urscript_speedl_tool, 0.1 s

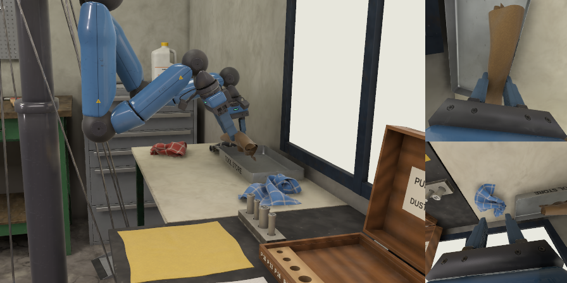R 52 275 1351, 45 88 13, -28 0 96, 40. L 99 372 1698, 16 99 5, -95 17 -27, 34. Base. Camera 1289, 0 23 97, 100 -1 0

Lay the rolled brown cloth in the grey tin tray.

speedl(in_tool([0.000, 0.000, 0.000, 0.00, 0.00, 0.00]), a=5) # right
rq_move(147) # right
speedl(in_tool([0.000, 0.000, 0.000, 0.00, 0.00, 0.00]), a=5) # left
rq_move(189) # left
set_base([0.046, 0.000, 0.00])
